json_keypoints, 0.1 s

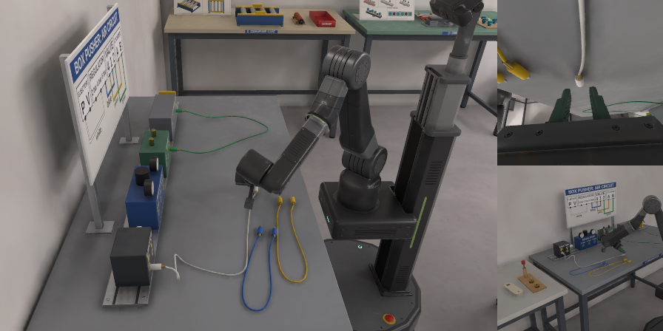R 449 152 39, -11 -69 -72, 99 -16 0, 29. Base. Camera 559 1241 791, -7 -84 -53, -100 6 3
{"arm": {"points": [461.4, 235.4, 125.1, 424.6, 156.3, 39.2, 472.5, 148.7, 39.3]}, "base": [0.0, 0.0, 0.000]}

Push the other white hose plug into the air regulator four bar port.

{"arm": {"points": [461.5, 232.3, 109.3, 424.6, 153.1, 23.5, 472.6, 145.5, 23.6]}, "base": [0.1, 0.0, 0.000]}
